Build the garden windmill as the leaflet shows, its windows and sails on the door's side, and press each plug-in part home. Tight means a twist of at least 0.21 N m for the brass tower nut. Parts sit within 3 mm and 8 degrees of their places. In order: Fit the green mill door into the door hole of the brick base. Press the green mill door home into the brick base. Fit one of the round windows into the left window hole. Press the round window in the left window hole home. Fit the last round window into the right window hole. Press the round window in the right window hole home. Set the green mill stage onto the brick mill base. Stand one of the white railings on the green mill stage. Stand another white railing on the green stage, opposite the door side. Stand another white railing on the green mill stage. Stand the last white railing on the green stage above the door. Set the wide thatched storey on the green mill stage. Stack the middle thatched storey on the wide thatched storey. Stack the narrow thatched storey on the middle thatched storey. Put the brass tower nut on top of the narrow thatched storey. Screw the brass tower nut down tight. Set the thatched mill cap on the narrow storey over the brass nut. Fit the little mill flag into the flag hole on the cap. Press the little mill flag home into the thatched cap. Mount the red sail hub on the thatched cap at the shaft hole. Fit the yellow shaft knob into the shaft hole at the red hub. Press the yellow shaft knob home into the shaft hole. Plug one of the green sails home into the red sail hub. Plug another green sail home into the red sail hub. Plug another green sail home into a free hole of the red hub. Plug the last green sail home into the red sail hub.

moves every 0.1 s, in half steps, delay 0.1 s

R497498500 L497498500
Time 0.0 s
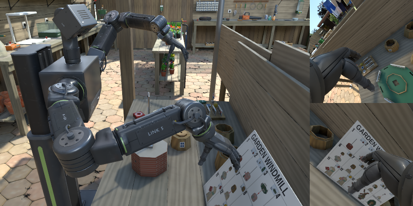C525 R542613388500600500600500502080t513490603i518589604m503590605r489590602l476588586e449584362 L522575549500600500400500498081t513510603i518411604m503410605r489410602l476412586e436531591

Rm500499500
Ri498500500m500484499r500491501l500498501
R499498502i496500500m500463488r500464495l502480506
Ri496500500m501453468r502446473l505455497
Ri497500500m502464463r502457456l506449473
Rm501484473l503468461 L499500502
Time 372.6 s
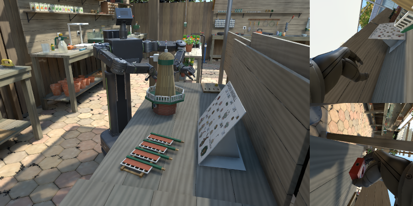C522 R507617673573565522467506594049t512510604i519572605m505572605r491535547l481535543e436569588 L570599626558566452480568571018t512482605i513440605m506463562r492466556l482467550e555555732

R470410404503510456500
R470412404504510457500
R471414402504512457500
R471416399503512456500
R470418396504512454500
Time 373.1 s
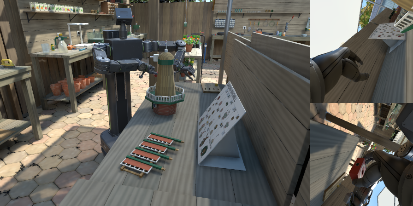C522 R502597652591539517477512597049t512510604i519572605m505572605r491535547l481535543e412566577 L570599627558566452480568571018t512482605i513440605m506463562r492466556l482467550e555555732

R471420395504512454500
R470424392503514452500
R472428390503514452500
R471434388504514450500
R470436385505514448500
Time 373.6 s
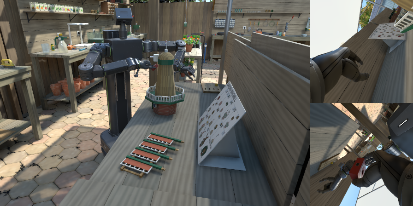C522 R497580630599507508491515598049t512510604i519572605m505572605r491535547l481535543e387578578 L570599627558566452480568571018t512482605i513440605m506463562r492466556l482467550e555555732

R471440380504514447500
R470444378505514446500
R470446378505514446500
R472448379506516444500
R473448377506516444500
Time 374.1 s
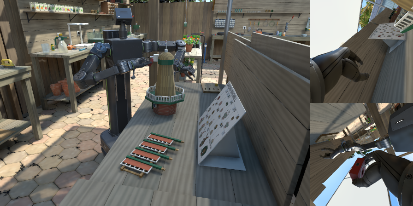C522 R491566605596471500505514599049t512510604i519572605m505572605r491535547l481535543e377594588 L570599626558566452480568571018t512482605i513440605m506463562r492466556l482467550e555555732

R474450380506516447500
R475454393505514453500
R479462412505512460500
R487476444
R493488471504504486500
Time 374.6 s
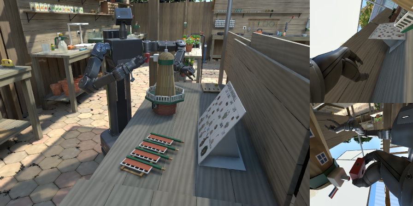C522 R485555581580441490518508598049t512510604i519572605m505572605r491535547l481535543e383604594 L570599626558566452480568571018t512482605i513440605m506463562r492466556l482467550e555555732

hold
Rt502522496i500492500r500501499
hold
hold
R507500500503500492500
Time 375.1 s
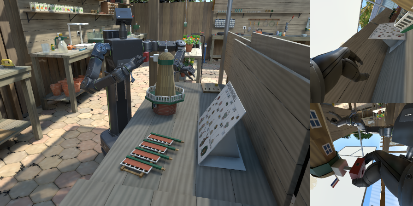C522 R484554578576436488520505598049t513510604i519572605m505572605r491536547l481536543e385605594 L570599626558566452480568571018t512482605i513440605m506463562r492466556l482467550e555555732

R514502497503498488500
R516502498503498488500
R511500498
R507500500
R506498499
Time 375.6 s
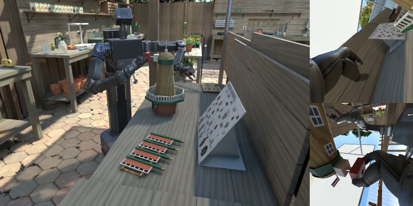C522 R487554577572432487519502598049t513510604i519572605m505572605r491536547l481536543e390607596 L570599626558566452480568571018t512482605i513440605m506463562r492466556l482467550e555555732

R507498500
R508498498
R507500500
hold
hold
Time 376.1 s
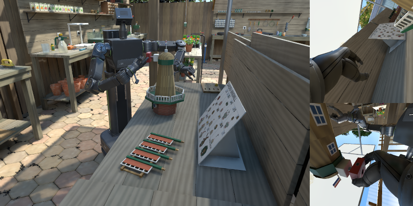C522 R489554577572432487519502598049t513510604i519572605m505572605r491536547l481536543e392607595 L570599626558566452480568571018t512482605i513440605m506463562r492466556l482467550e555555732

R497498501
hold
Rt500522496m500485497
R503498499
R511500498
R520500499
R524500497
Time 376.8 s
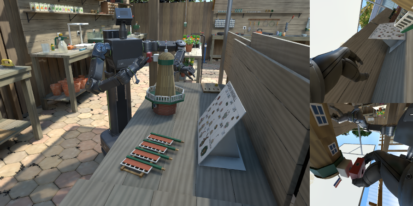C522 R490554576572432487519502598049t513510604i520572605m506572605r491536547l481536543e392607595 L570599626558566452480568571018t512482605i513440605m506463562r492466556l482467550e555555732

R521500497t500511499i500496500m500492499
Rt501500500i500501500m500499500
Rt500499500m500501500
Rt500499500i500502500m500502500
Rt500499500i500502500m500502500
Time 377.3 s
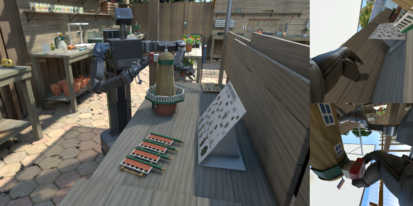C522 R493554576572432487519502598053t513508604i520574605m506573605r491536547l481536543e396606595 L570599627558566452480568571018t512482605i513440605m506463562r492466556l482467550e555555732

Rt500498500i500503500m500503500
Rt500490500i500507500m500507500r500499503l501498502
Rt500492500i500504500m500505500l500499502
Rt500495500i500501500m499502500r500498506l500499503
Rr500500504l500499502
Rr500500503l501498503
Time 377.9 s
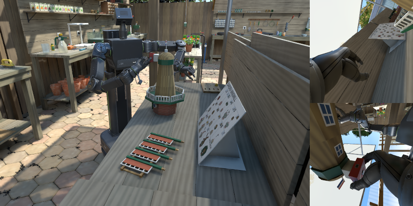C522 R494554576572432487519502598067t512500604i520579605m506580605r491535550l481534545e396606595 L570599626558566452480568571018t512482605i513440605m506463562r492466556l482467550e555555732

Rr500500502l501499503
Rl501499502
Rr500500502
Rr500500501l500500501
hold
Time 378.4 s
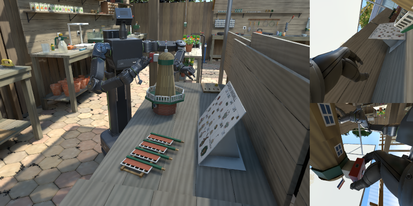C522 R494554576572432487519502598066t512500604i520579605m505579605r491534554l482532549e396606595 L570599626558566452480568571018t512482605i513440605m506463562r492466556l482467550e555555732

Rr500499501
Rl500500501
hold
hold
hold
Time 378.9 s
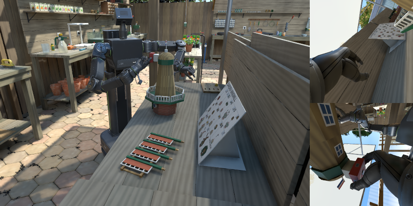C522 R494554576572432487519502598066t512500604i520579605m505579605r491534556l482532550e396606595 L570599626558566452480568571018t512482605i513440605m506463562r492466556l482467550e555555732

hold
hold
hold
R478506505
R456516509
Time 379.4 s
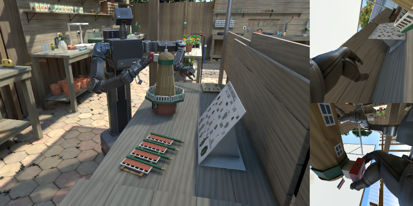C522 R494554576572432487519502598066t512500604i520579605m505579605r491534556l482532550e396606595 L570599626558566452480568571018t512482605i513440605m506463562r492466556l482467550e555555732

R440522511
R439520513
R457514510
hold
hold
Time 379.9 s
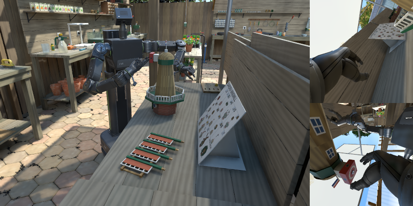C522 R484558578572432487520502598066t512500604i520579605m505579605r491534556l482532550e387609598 L570599627558566452480568571018t512482605i513440605m506463562r492466556l482467550e555555732

hold
hold
hold
hold
Rt500499500i500502500
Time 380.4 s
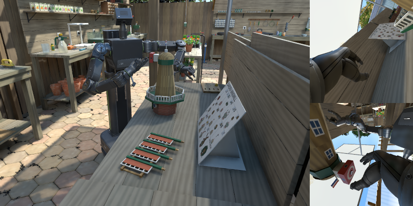C522 R483558578572432487519502598066t512500604i520579605m505579605r491534556l482532550e386609598 L570599626558566452480568571018t512482605i513440605m506463562r492466556l482467550e555555732

Rt500491499i500511497m500506499r500500506l501500502
Rt498479494i499522491m499517495r499510527l500501516
Rt500474488i498526487m499526489r497542540l497521535
Rt499479487i498521487m499525487r498569527l492556530
Rt499488490r499567505l491570503
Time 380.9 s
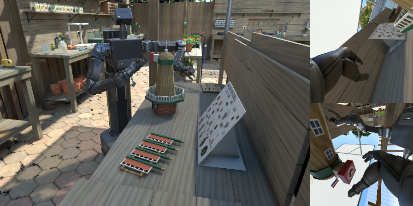C522 R483558578572432487519502598080t511481600i519599598m504595601r490543584l482534568e386609598 L570599626558566452480568571018t512482605i513440605m506463562r492466556l482467550e555555732

Rt501495494m499507495l495550488
Ri500501499r501516492l500521486
Rl501506493
Rl500504495
hold
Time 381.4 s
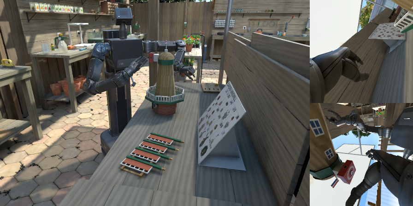C522 R483558578572432487519502598080t513469589i518610590m503611591r490611588l475603573e386609598 L570599626558566452480568571018t512482605i513440605m506463562r492466556l482467550e555555732

L499500502t501502500i500498500
L515504517501494506500t501504500i500496500
L537510539503484514500i500496500
L563516565505474522500t500503500
L581522584505466529500
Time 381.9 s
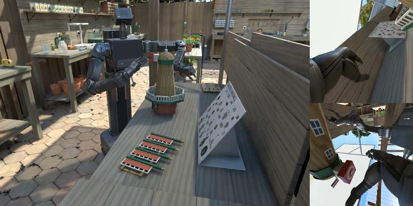C522 R483558578572432487519502598080t513469589i518610590m503611591r490611588l474606569e386609598 L572600629557568455476567570022t513485605i513436605m506463562r492466556l482467550e555556734

L590526595507464533500
L597528600506462535500
L597528600506460535500
L597528600506460535500
L597528600507460536500
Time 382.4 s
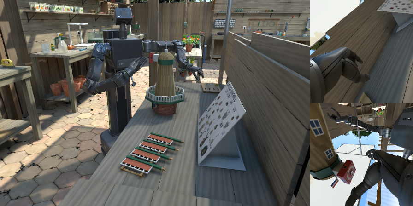C522 R483558578572432487519502598080t513469589i518610590m503611591r490611588l474606569e386609598 L591606648549582471445555563024t513486605i513435605m506463562r492466556l482467550e549556746

L597528600507460536500
L597528600507460536500
L597530600507460536500
L597530600507460536500
L597528600506460535500
